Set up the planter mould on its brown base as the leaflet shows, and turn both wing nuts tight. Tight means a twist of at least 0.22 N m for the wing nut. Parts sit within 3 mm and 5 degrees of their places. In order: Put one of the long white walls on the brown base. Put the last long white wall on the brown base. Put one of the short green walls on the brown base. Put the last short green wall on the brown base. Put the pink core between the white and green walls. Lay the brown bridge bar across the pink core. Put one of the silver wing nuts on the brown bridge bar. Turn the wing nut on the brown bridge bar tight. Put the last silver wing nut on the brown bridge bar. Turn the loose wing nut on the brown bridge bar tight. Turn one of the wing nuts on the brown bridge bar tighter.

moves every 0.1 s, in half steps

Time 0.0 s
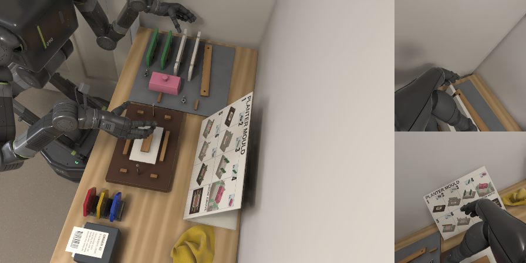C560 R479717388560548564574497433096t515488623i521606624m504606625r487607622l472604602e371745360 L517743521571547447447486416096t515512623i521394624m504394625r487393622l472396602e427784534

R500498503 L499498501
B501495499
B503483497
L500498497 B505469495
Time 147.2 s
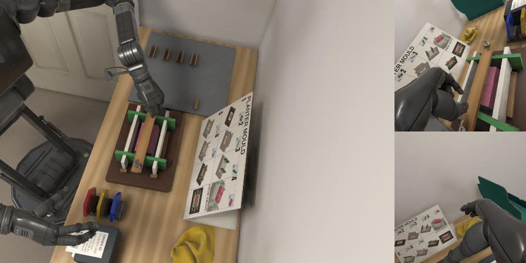C560 R452690304566548558568497426096t515488623i521606624m504606625r487607622l472604602e335706283 L484745406507600496441508580009t515470624i515435625m506457574r490460566l479461559e449696507

L481492413492464497500
L483494412493464498500
L483496412494464500500
L484498413496462504500
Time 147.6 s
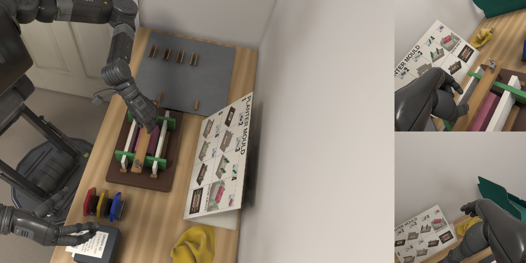C560 R452690304565548558568497426096t515488623i521606624m504606625r487607622l472604602e335706283 L481744388509599493423511563011t515472624i515435625m506457575r490460566l479461560e456707489

L484500413497462506500
L484502413501464507500
L484504416504466507500e509518376
L485506423505468509500e504508381
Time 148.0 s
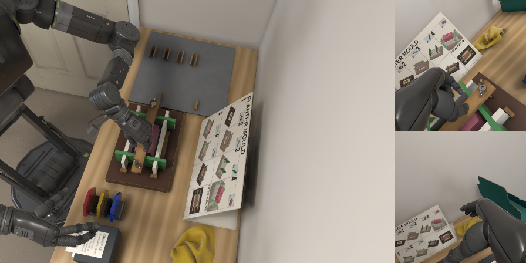C560 R452690304566548558568497426096t515488623i521606624m504606625r487607622l472604602e335706283 L478745371505600496409506541011t515472624i515435625m506457575r490460566l479461560e459713464

L488506435505472509500
L490508449505478509500
L493504466505484506500
L496502481
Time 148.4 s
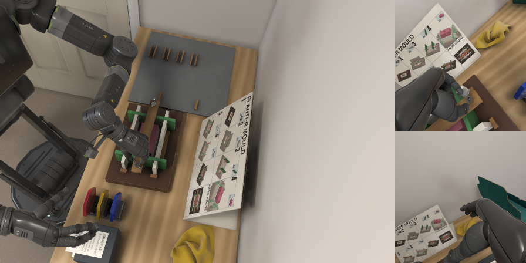C560 R452690304566548558568497426096t515488623i521606624m504606625r487607622l472604602e335706283 L476747361500600500404500528011t515472624i515435625m506457575r490460566l479461560e458714447

hold
hold
hold
hold
hold
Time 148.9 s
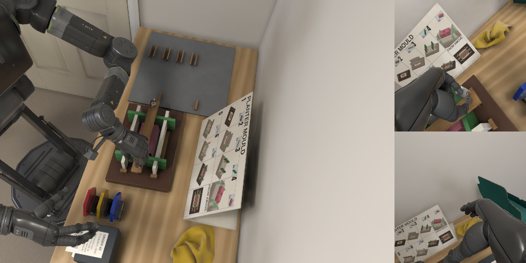C560 R452690304566548558568497426096t515488623i521606624m504606625r487607622l472604602e335706283 L476747361500600500404500528011t515472624i515435625m506457575r490460566l479461560e458714446

L499498501500498500500
L500498503500500500500
L500496503500504500500
L501496504499508501500
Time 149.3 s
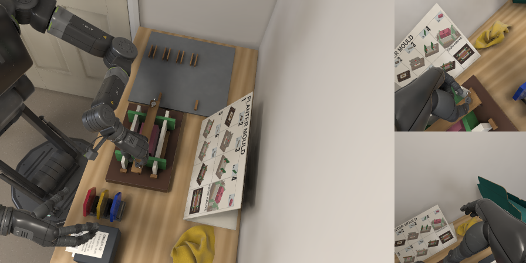C560 R452690304566548558568497426096t515488623i521606624m504606625r487607622l472604602e335706283 L476747361500600501404500529011t515472624i515435625m506457575r490460566l479461560e458714446

L500494503499516501500
L500496503499522499500
L500498503499522499500
L501500504500520500500
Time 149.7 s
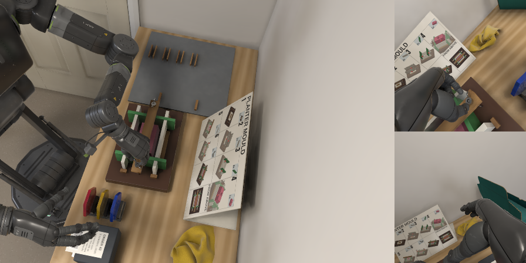C560 R452690304566548558568497426096t515488623i521606624m504606625r487607622l472604602e335706283 L477747361500600500408500540011t515472624i515435625m506457575r490460566l479461560e459713449

L500500503499516501500
hold
hold
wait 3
L500500506
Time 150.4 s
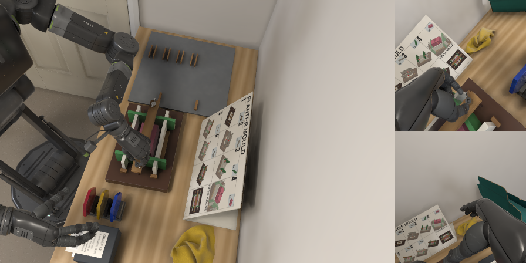C560 R452690304566548558568497426096t515488623i521606624m504606625r487607622l472604602e335706283 L477747361499600500412500547011t515472624i515435625m506457575r490460566l479461560e459713451

hold
hold
hold
L499496501500498500500
L499496501500494500500
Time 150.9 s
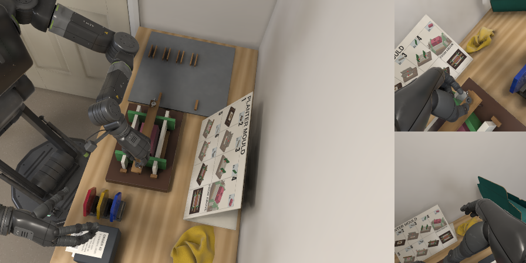C560 R452690304566548558568497426096t515488623i521606624m504606625r487607622l472604602e335706283 L477747361499600500411500546011t515472624i515435625m506457575r490460566l479461560e459713451

L499494501501488499500
L500494503501482499500
L499496501500478500500
L499498501500480500500
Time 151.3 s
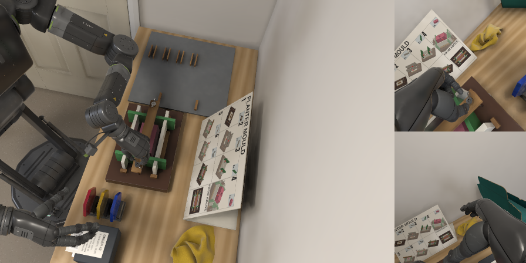C560 R452690304566548558568497426096t515488623i521606624m504606625r487607622l472604602e335706283 L477747361500600500407500536011t515472624i515435625m506457575r490460566l479461560e458714448

L499502501500484500500
L500502503500490500500e500496492
hold
hold
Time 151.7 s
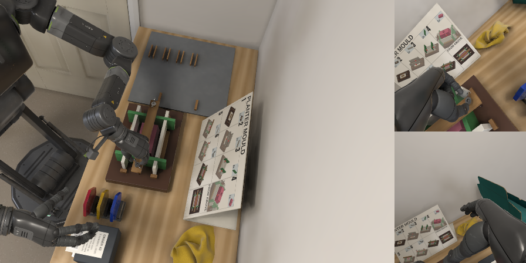C560 R452690304566548558568497426096t515488623i521606624m504606625r487607622l472604602e335706283 L477747361500600500404500529011t515472624i515435625m506457575r490460566l479461560e458714446

hold
L499502501
L499508501
L497516503499500499500
L498520504
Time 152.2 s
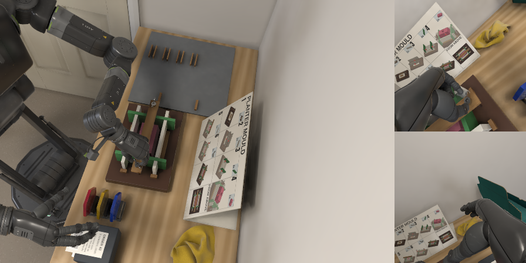C560 R452690304566548558568497426096t515488623i521606624m504606625r487607622l472604602e335706283 L477748360500600500404500529011t515472624i515435625m506457575r490460566l479461560e458714446

L498518504
L500512503500502500500
L501506501500526500500
L500500503500552500500
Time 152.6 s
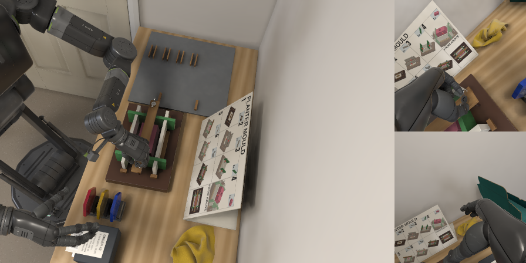C560 R452690304566548558568497426096t515488623i521606624m504606625r487607622l472604602e335706283 L477752360500600500406500534011t515472624i515435625m506457575r490460566l479461560e457716448

L498498504500566500500
L498496504499570499500e514478550
L500496503499572499500
L499496501500572500500
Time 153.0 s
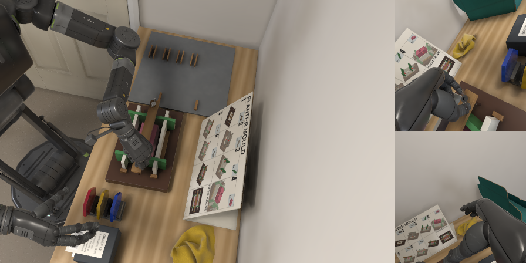C560 R452690304565548558568497426096t515488623i521606624m504606625r487607622l472604602e335706283 L477752361501600500432500573013t519472625i515433626m506457575r490460566l479461560e460712458

L499498501499570501500t495499500
L499496501499570501500
L499496501500570500500t494499499i501503499
L497498500499572499500t492499499
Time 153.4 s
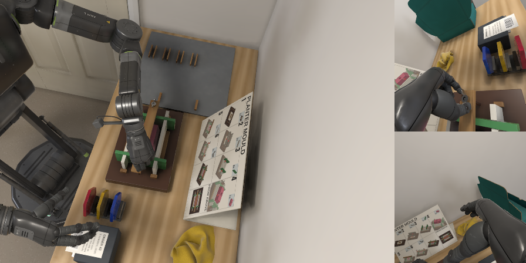C560 R452690304565548558568497426096t515488623i521606624m504606625r487607622l472604602e335706283 L477752361500600501473499596012t520472625i515433626m506457575r490460566l479461560e462708462

L497498500499574499500t491499499
L497496503499572501500t490499499i501504499
L497496503500574500500t489499499
L496496501500572500500t491499499i501504499
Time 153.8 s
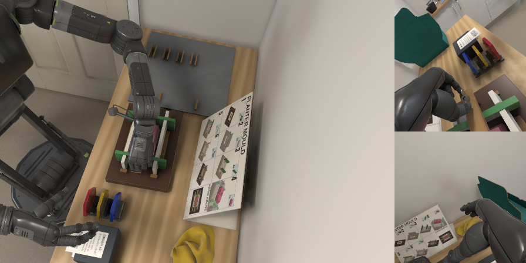C560 R452690304565548558568497426096t515488623i521606624m504606625r487607622l472604602e335706283 L477752361500600500521500598012t521472624i515433626m506457575r490460566l479461560e462706458

L496496501499564499500t494495499i502507499m500500498r500500499l500500499
L496496501499552501500t494491498i502511498m500500497r500500497l500500497
L494496503500546500500t492489498i502512497m500500497l501500497
L493496504500544500500t490491498m500500497r500500497
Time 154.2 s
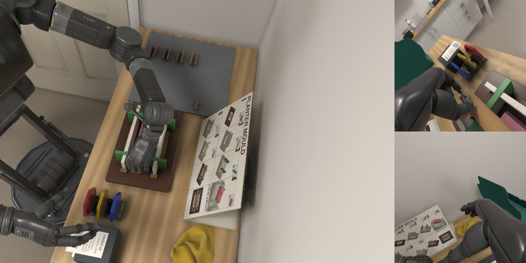C560 R452690304565548558568497426096t515488623i521606624m504606625r487607622l472604602e335706283 L478752360500600499554500584011t527470624i515433626m507456572r490460564l479461557e462705450

L493496504500546500500t489493499i502510498m500500497r500500497l501499498
L491498505500546500500t488495499i501508498m500500497l500500498
L491498505503546500500t487497500i501506499m500500497r500500497l500500498
L493498507503546500500t486498500i501505499r500499498l500499499
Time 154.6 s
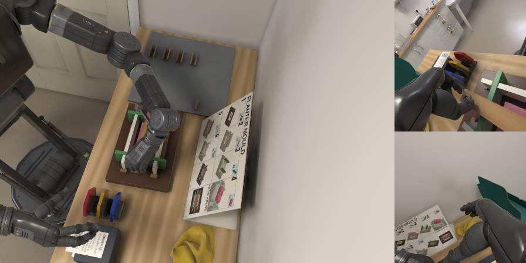C560 R452690304565548558568497426096t515488623i521606624m504606625r487607622l472604602e334706283 L478752360500600499575501566011t529471624i515433626m507456568r490460561l479461555e462704441

L491498508503540500500t486498500i501504499m499500500r500499500l500499500
L491498508501536499500t485499500m500500502r500499502l500500501
L493498510501532499500i501504499m500500503l500501502
L493498510503532500500i501504499r500500502l500501502
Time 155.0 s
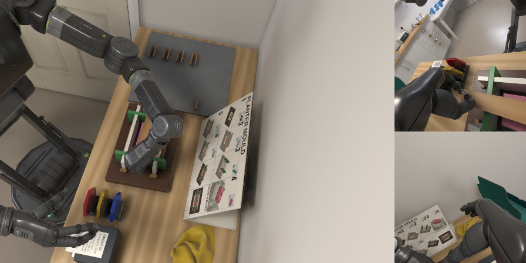C560 R452690304566548558568497426096t515488623i521606624m504606625r487607622l472604602e334706283 L478752359501600499587500549011t533470624i514432626m507457569r490459562l479460555e460701434

L494498511503532500500t483500500m500500502r500500502l500500502
L494498511503532500500i501504499m500500502
L494498511501524499500t482501501l501500501
Lt481500501r500500501
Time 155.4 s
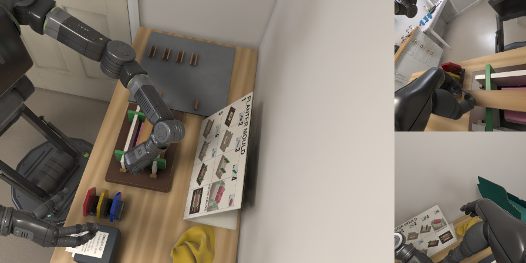C560 R452690303566548558568497426096t515488623i521606624m504606625r487607622l472604602e334706283 L477752359500600499593500536011t535470623i514432626m507457572r490459564l479460557e459699428

Lt481498501i501506499r499500500
Lm500500499r500500499l500500499
Lm500500498r500500498
L498498504500500500500t481500501i501506499
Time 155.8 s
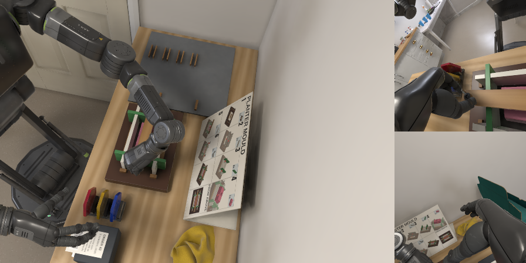C560 R452690304565548558568497426096t515488623i521606624m504606625r487607622l472604602e335706283 L477752359501600499594500535010t535469623i514432626m507457570r490459563l479461557e459699428

hold
Li501505499
Lt481499500
L499498501500500500500
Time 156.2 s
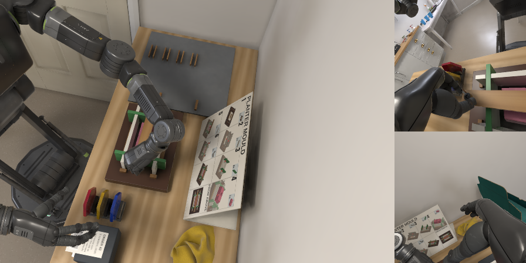C560 R452690304566548558568497426096t515488623i521606624m504606625r487607622l472604602e335706284 L477752359500600498593500538010t534469623i514433626m507457570r490459562l479461557e459700428

hold
hold
hold
hold
L499498501500500500500
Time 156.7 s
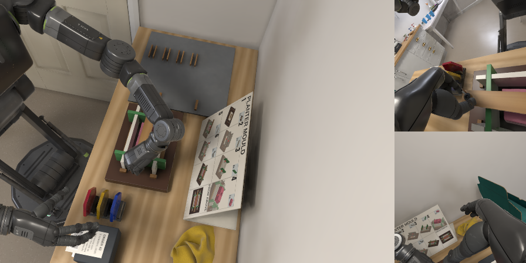C560 R452690304565548558568497426096t515488623i521606624m504606625r487607622l472604602e335706284 L477752359500600498592500539010t534470623i515433626m507457570r490459562l479461557e459700429

hold
hold
hold
L497498506503482500500t484499501m500500501
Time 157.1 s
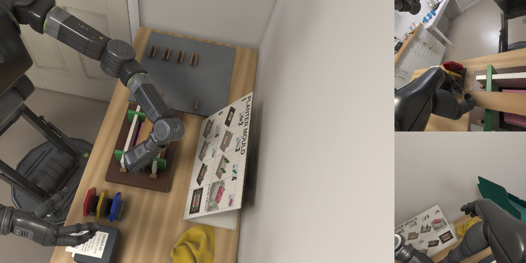C560 R452690304566548558568497426096t515488623i521606624m504606625r487607622l472604602e335706283 L477752359500600498591501541011t533470623i515433626m507457570r490459562l479461557e459700429

L497498511503446500500t484501501i501502499m500500502r500500502l500500501
L497490511501446499500t484503501i500498500l500500502
L498478510500470500500t489504500i500497500m499500502r500500502
L497458506497494500500t491505500m499500502r500500502l500500502
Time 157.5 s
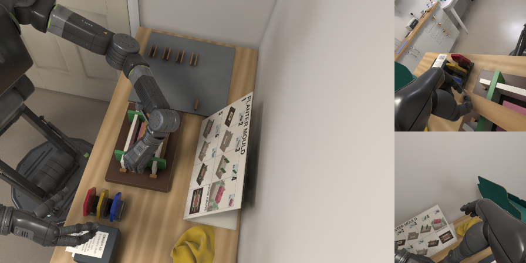C560 R452690304565548558568497426096t515488623i521606624m504606625r487607622l472604602e335706283 L477751360501600500575499566015t523474625i514431626m507457572r490459564l478461558e461704441

L494440505t490502500m500500502
L485432517495502494500t494506500i500495500
L479428525489502488500t499510500i500490500e515480554
L474436533485500487500t501514500i500486500
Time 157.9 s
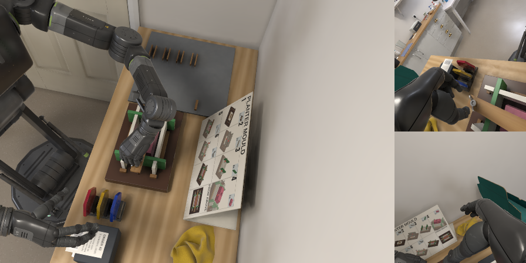C560 R452690304566548558568497426096t515488623i521606624m504606625r487607622l472604602e335706283 L475738362505600496576499565024t513480625i515426626m507457574r490459566l478461559e464700448

L471446536483500485500
L474464530486500488500
L481476521490500493500
L488488511494500497500
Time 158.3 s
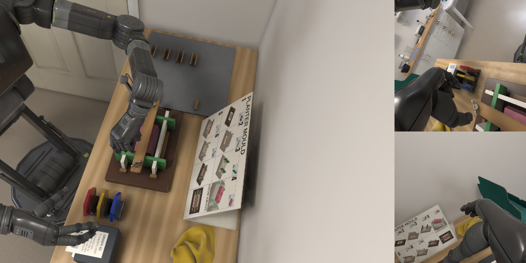C560 R452690304566548558568497426096t515488623i521606624m504606625r487607622l472604602e335706283 L470730368513598486576499566039t515490625i515416626m507457574r490459566l478461559e465700459

hold
hold
L500498503
hold
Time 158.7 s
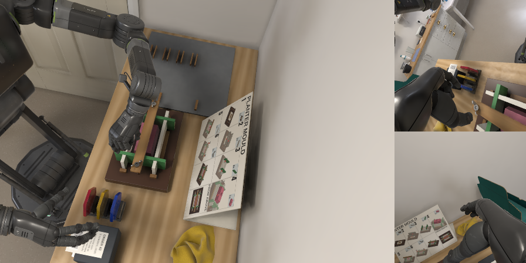C560 R452690304565548558568497426096t515488623i521606624m504606625r487607622l472604602e335706283 L470730368514598485576499566039t515491625i515416626m507457574r490459566l478461559e465700460

hold
hold
hold
hold
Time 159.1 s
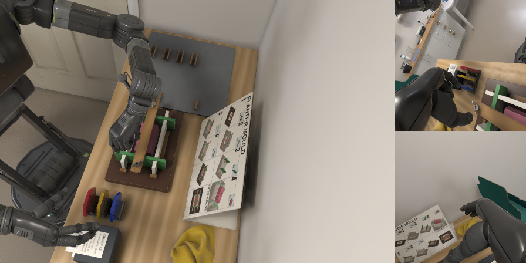C560 R452690304566548558568497426096t515488623i521606624m504606625r487607622l472604602e335706283 L470730368514598485576499565039t515491625i515416626m507457574r490459566l478461559e465700460

hold
hold
hold
hold
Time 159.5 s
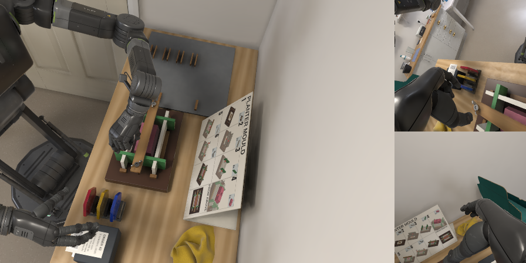C560 R452690304565548558568497426096t515488623i521606624m504606625r487607622l472604602e335706283 L470730368514598485576499565039t515491625i515416626m507457574r490459566l478461559e465700460

done
